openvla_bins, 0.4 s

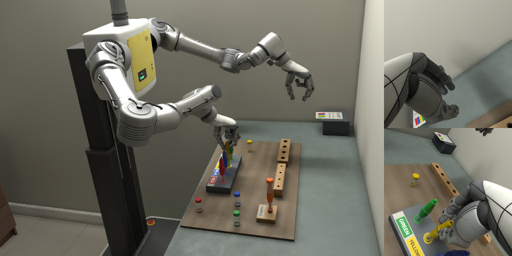R 135 64 1407, 11 90 42, 96 -20 17, 8, tips 16 36 134, 26 59 136, 6 62 135, -11 47 61. L 421 -124 1448, 10 90 42, -95 -3 30, 28, tips 15 -29 134, 26 -72 136, 7 -73 135, -11 -44 71. Camera 793, -10 -90 -42

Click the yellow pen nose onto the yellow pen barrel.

128 130 129 128 128 128 0 127 128 128 128 128 128 128 128 128 128 128 128 128 128 128 128 128 128 68 128 128 128 128 128 128 128 128 128 128 128 128
